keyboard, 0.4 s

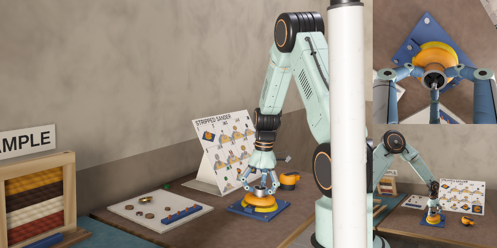R 265 456 1254, -1 100 2, -38 2 -93, 42, tips 0 -30 133, 25 14 133, -25 14 133. Base. Camera 1365, 1 18 98, 100 -3 0

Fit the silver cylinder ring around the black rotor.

> z9 thumb 0 -11 5 index 10 5 4 middle -10 6 3
